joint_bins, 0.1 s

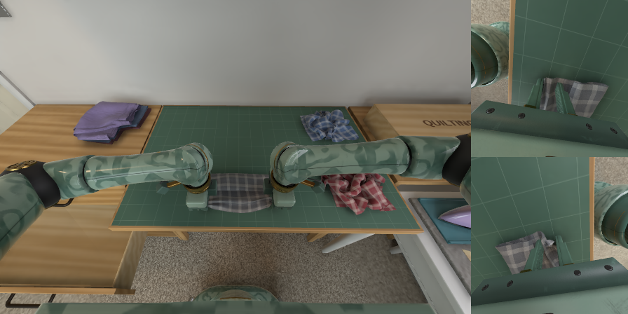R joints 83 35 -101 117 95 -93 24, 389 -119 813, 2 1 -100, -100 0 -2, 25. L joints 68 31 -85 115 96 -110 28, 385 95 813, 2 0 -100, 100 -1 2, 25. Torso joints 294. Base. Head 0 52. Camera 158 0 1323, 62 0 -78, 0 -100 0

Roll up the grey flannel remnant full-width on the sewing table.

128 128 128 127 128 128 127 50 128 128 128 127 128 128 127 52 128 128 128 128 128 128
